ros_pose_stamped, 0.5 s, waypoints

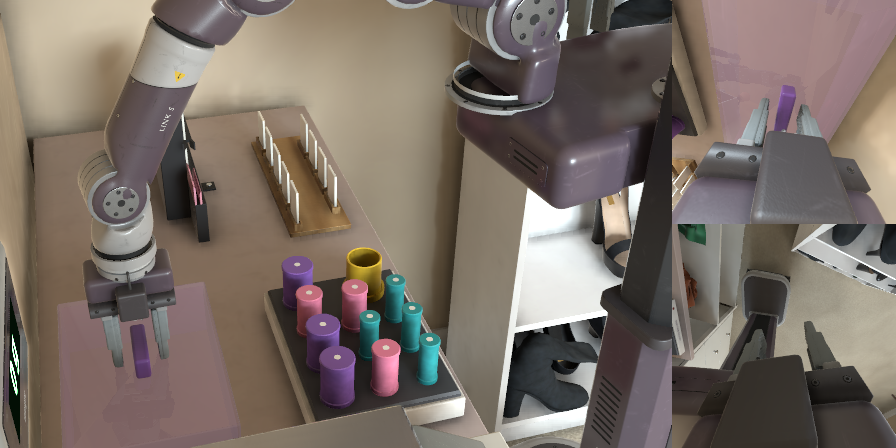R 258 -114 1076, -1 0 -100, 34 -94 0, 56. L 79 656 880, 0 -1 -100, 19 98 -1, 42. Base. Camera -773 819 1616, 75 -37 -56, -44 -90 0
right_pose: {position: {x: 0.2578, y: -0.1137, z: 1.0764}, orientation: {x: 0.985, y: 0.174, z: -0.005, w: 0.001}}
right_gripper: {position: 0.0562}
left_pose: {position: {x: 0.0790, y: 0.6555, z: 0.8801}, orientation: {x: -0.094, y: -0.996, z: 0.004, w: 0.000}}
left_gripper: {position: 0.0418}
base: {forward: 0.0000, left: 0.0000, turn_left: 0.000}

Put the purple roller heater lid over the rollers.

right_pose: {position: {x: 0.2577, y: -0.1137, z: 1.0764}, orientation: {x: 0.985, y: 0.174, z: -0.006, w: 0.001}}
left_pose: {position: {x: 0.0795, y: 0.6557, z: 0.8801}, orientation: {x: -0.094, y: -0.996, z: 0.004, w: 0.000}}
left_gripper: {position: 0.0000}
base: {forward: 0.0000, left: 0.0001, turn_left: 0.000}
